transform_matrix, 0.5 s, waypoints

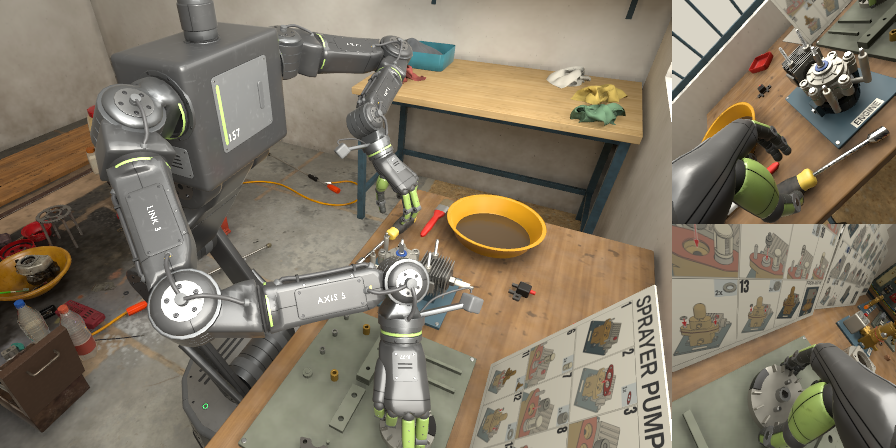R 559 -288 846, -1 0 -100, 43 -90 0, 77, tips 16 3 125, 23 95 127, 5 95 125, -10 40 59, -21 40 54. L 367 152 893, 0 0 -100, -97 25 0, 46, tips 15 -16 124, 24 -77 125, 7 -78 125, -10 -40 66, -21 -39 59. Base. Camera 627 -635 1476, -37 71 -60, 89 45 -2
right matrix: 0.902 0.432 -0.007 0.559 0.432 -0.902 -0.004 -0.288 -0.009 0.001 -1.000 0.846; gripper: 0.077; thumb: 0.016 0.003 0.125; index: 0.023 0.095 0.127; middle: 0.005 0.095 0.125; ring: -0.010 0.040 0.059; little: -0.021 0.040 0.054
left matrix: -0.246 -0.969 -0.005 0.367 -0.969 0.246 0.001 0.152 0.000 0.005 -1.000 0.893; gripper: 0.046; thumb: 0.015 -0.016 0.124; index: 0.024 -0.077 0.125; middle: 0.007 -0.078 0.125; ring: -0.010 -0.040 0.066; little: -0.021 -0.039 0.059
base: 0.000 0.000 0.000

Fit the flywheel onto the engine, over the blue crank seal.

right matrix: 0.902 0.432 -0.007 0.559 0.432 -0.902 -0.006 -0.288 -0.009 0.002 -1.000 0.863; gripper: 0.062; thumb: 0.016 0.032 0.123; index: 0.022 0.087 0.128; middle: 0.006 0.076 0.123; ring: -0.010 0.042 0.057; little: -0.021 0.041 0.051
left index: 0.024 -0.078 0.125
